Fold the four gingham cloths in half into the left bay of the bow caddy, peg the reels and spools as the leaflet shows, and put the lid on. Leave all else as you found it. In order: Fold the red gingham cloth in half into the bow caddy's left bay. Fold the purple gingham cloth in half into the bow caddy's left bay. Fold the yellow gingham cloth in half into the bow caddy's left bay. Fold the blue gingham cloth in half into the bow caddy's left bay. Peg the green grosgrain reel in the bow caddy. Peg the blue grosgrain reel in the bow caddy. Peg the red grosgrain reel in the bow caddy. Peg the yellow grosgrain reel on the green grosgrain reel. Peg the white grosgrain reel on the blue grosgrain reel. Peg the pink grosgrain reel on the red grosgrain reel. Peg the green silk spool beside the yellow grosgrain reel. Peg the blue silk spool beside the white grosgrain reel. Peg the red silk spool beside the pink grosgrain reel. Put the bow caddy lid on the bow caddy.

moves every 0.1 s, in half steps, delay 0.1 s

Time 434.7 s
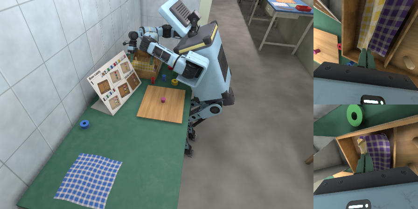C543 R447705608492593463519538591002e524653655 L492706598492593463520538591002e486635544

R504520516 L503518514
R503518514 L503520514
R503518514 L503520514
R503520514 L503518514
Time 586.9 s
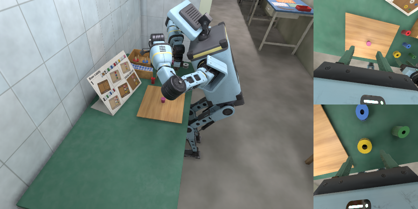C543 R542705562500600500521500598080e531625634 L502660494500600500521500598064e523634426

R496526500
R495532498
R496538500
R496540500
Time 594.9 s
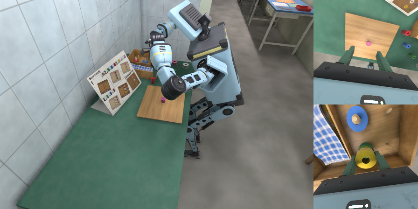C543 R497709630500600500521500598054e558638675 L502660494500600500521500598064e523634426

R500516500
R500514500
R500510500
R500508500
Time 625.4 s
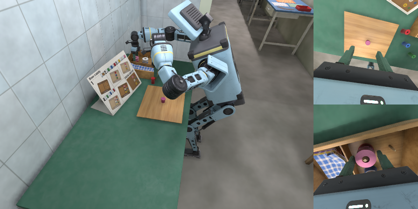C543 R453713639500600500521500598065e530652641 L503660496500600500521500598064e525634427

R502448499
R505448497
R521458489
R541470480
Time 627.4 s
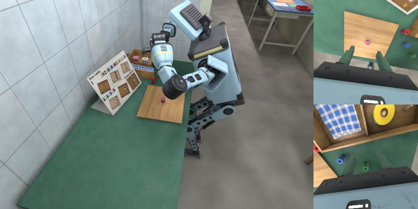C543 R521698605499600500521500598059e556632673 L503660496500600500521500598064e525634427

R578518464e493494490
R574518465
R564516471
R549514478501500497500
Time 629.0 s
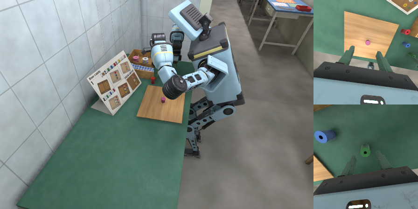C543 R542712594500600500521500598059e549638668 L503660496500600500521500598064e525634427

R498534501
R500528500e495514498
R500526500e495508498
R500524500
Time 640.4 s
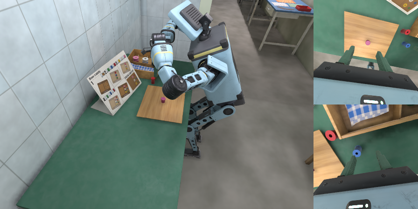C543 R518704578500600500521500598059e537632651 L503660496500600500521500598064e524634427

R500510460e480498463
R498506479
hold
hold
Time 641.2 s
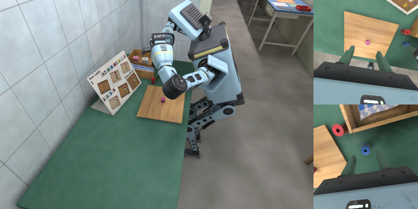C543 R518707572500600500521500598059e534633646 L503660496500600500521500598064e525634427

R497536499
R497538499
R498536501
R500532500
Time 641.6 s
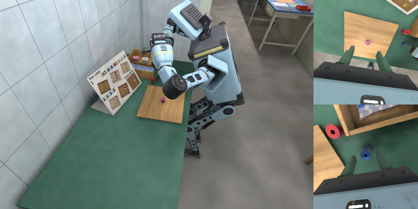C543 R518715572500600500521500598059e532638645 L503660496500600500521500598064e525634427

R499528498
R500526500e496510497
R500524500e496504493
R500518500e497506495
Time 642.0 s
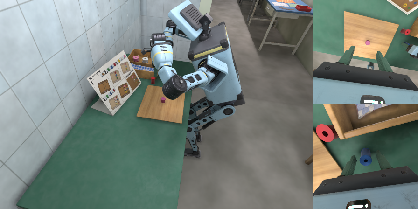C543 R518721572500600500521500598059e532641644 L503660496501600500521500598064e524635427

R500512500e498506496
Re499508498
R500502500
hold
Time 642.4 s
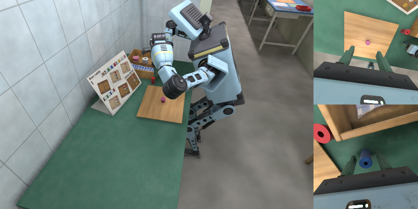C543 R517723572500600500521500598059e531642644 L503659496500600500521500598064e525633427

hold
R500498500500500500495
hold
R500500500500500500495
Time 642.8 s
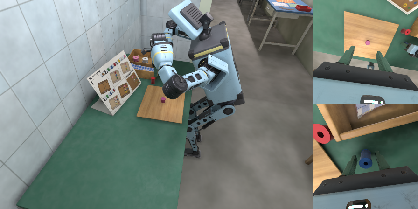C543 R518723572500600500521500598054e531642644 L503660496500600500521500598064e525634427

hold
R500500500500500500495
hold
R500500500500500500495
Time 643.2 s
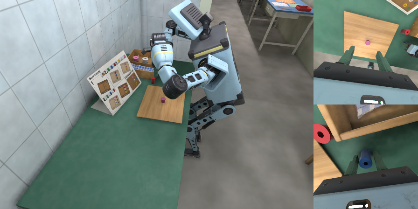C543 R518723572500600500521500598044e531642644 L503660496500600500521500598064e525634427

hold
R500500500500500500495
hold
R500500500500500500495
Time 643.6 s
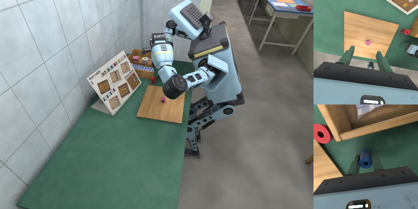C543 R518723572500600500521500598034e531642644 L503660496500600500521500598064e525634427

hold
hold
hold
R500490500500500500495
R500478500
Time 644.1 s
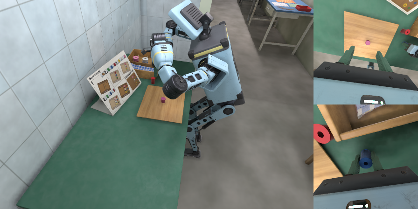C543 R518722572500600500521500598032e532642644 L503660496500600500521500598064e525634427

R500464500
R500456500
R500450500
R500448500
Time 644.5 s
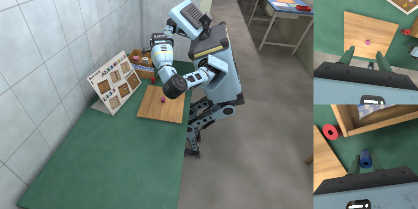C543 R518713572500600500521500598032e533637645 L503660496500600500521500598064e525634427

R500446500e509464500
R498446501
R496446506
R492452515
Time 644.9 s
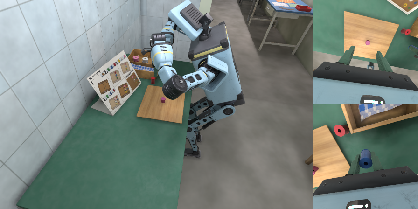C543 R517701573500600500521500598032e535630646 L503660496500600500521500598064e525634427

R480468541
R469484564
R464494576
R464500580e534504550
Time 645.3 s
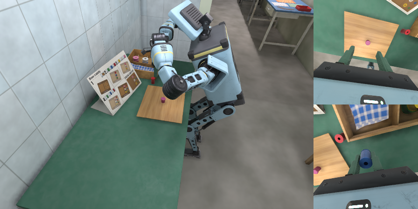C543 R512696585500600500521500598032e541630656 L503660496500600500521500598064e525634427

R461502579
R463502579
R463504579
R463502579
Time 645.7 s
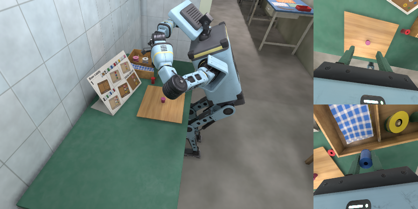C543 R503697603500600500521500598032e548632665 L503660496500600500521500598064e525634427

R463502579
R463502579501500502500e527504527
R463502579
R463500579
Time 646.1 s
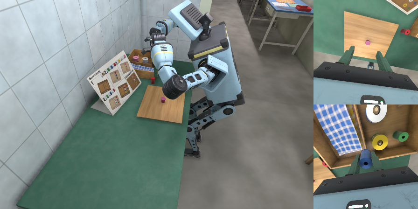C543 R495697620500600500521500598032e553634671 L503659496500600500521500598064e525634427

R463502579
R463502579
R463502579
R463502579501500502500e504506504
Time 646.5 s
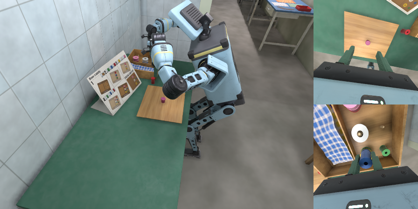C543 R487697638501600500521500598032e555637674 L503660496500600500521500598064e525634427

R465502573e500500500
R468500567
R475500553
R483504538
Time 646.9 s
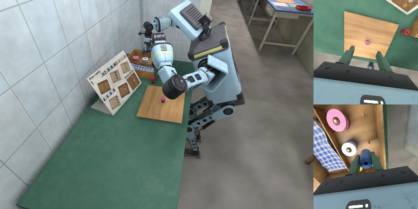C543 R481697652500600500521500598032e555638673 L503660496500600500521500598064e525634427

R490500521
hold
R500500500
hold
R500502500
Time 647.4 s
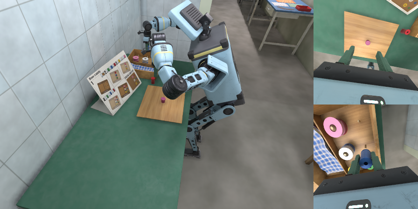C543 R479698655500600500521500598032e554639673 L503660496500600500521500598064e525634427

R500508500
R500516500
R500524500
R500530500
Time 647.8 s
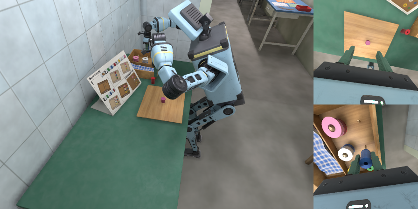C543 R479701655500600500521500598032e554640673 L503660496500600500521500598064e525634427

R500536500
R500536500
R500532500
R502526499
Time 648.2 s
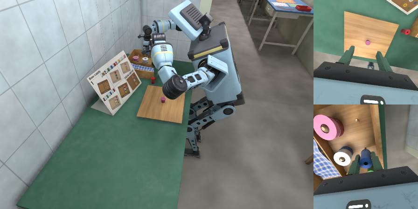C543 R479708655500600500521500598032e554644673 L503660496500600500521500598064e525634427

R500518500
R500514500
R500514500e499496498
R500514500e499496498
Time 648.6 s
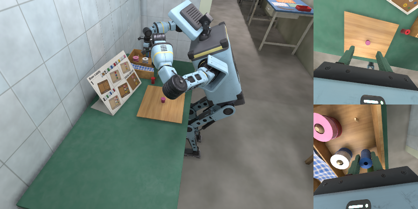C543 R479712655500600500521500598032e553645673 L503660496500600500521500598064e525634427

R498512501e500506500
R501512502e501510502
R501510502e500502500
R500506500
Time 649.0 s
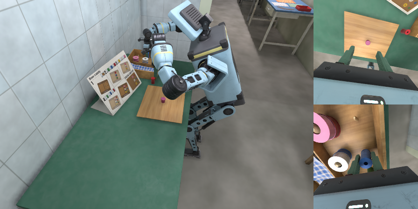C543 R479714655500600500521500598032e553646673 L503659496500600500521500598064e525634427

hold
hold
R498500501
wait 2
R501504502
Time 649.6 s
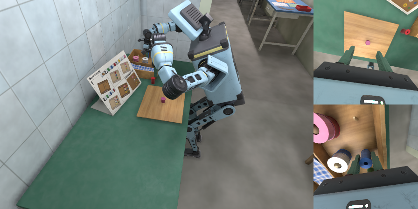C543 R479715655500600500521500598032e553646673 L503660496500600500521500598064e525634427

R501506502
R501512502
R501516502
R501516502
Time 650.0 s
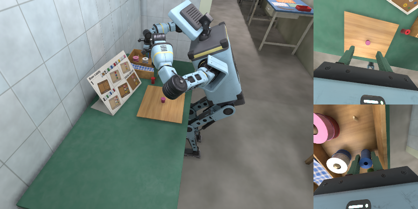C543 R479717655500600500521500598032e553647673 L503660496500600500521500598064e525634427

R498516501
R498512501
R501508502
R501504502
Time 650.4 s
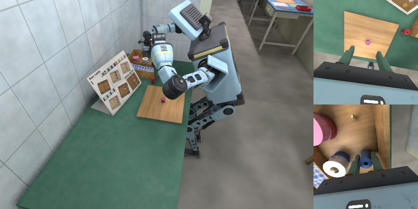C543 R479720655500600500521500598032e552648673 L503660496500600500521500598064e525634427

hold
hold
R501502502500500500510
R500502500500500500509
hold
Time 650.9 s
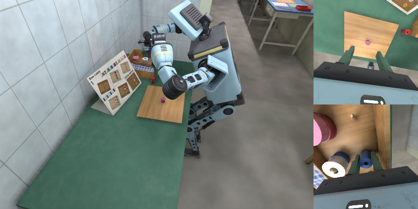C543 R479720655500600500521500598041e553648673 L503660496500600500521500598064e525634427

hold
hold
hold
R500494500
R502484499
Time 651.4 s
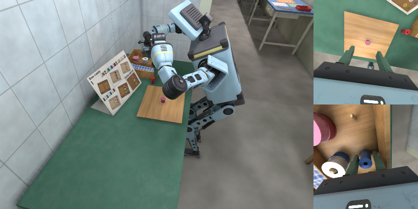C543 R479720655500600500521500598041e553648673 L503660496500600500521500598064e525634427

R500472500
R500460500
R500452500
R500448500
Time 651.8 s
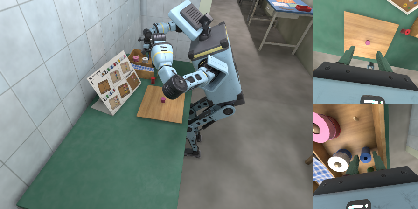C543 R479712655500600500521500598041e554645674 L503660496500600500521500598064e525634427

R501446497
R503448492e502472499
R504458476500492500500e500476496
R507474452500480500500e494482492
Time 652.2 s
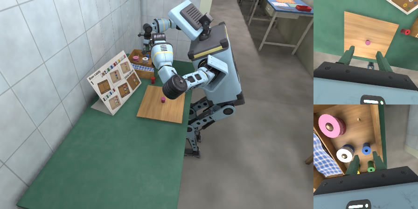C543 R480701652500600500519500598041e554640673 L503660496500600500521500598064e525634427

R511488432500472500503
R513496422500470500500
R514502420500470500503
R513502418500468500500
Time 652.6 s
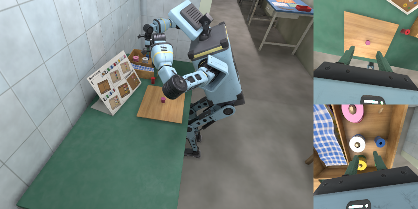C543 R483699636500600501497499600046e552638671 L503660496500600500521500598064e525634427

R513502418499468498500e477492476
R515502417499470498500e476492474
R515502417498470501503e476496474
R515504419498470501500e474496470
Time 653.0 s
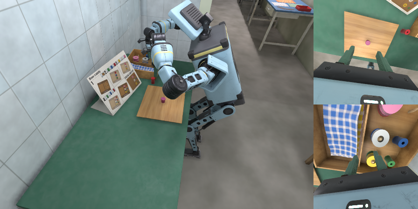C543 R486700618500600500473500596049e546637665 L503660496500600500521500598064e525634427

R514502420500470500500
R514500420500468500500
R513500418500468500504
R513502418500470500500
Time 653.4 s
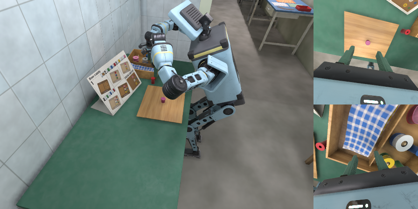C543 R489700600500600501451499587053e540637657 L503660496500600500521500598064e525634427

R515504417497470499500e470498453
R515502419497470499500
R514502420500470500503
R513502418500468500500
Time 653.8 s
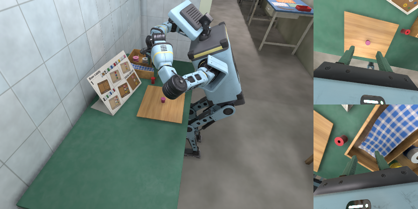C543 R492701582500600500432500573056e533637646 L503660496500600500521500598064e525634427

R512502420498470501500
R511502428498472501500e479500448
R510502439500476500500e483496453
R507502452500482500500
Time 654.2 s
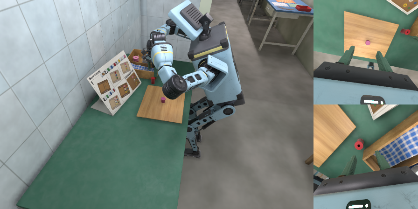C543 R494701566500600500418500557056e529637634 L503659496500600500521500598064e525634427

R505500469500490500503
R503500487
R502500499498498501500
hold
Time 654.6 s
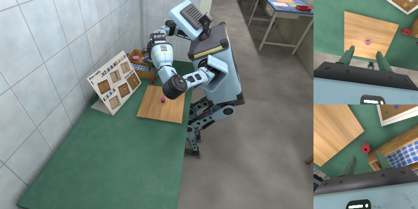C543 R495701561500600500415500553059e528638631 L503660496500600500521500598064e525634427

R500500500500500500500
hold
hold
hold
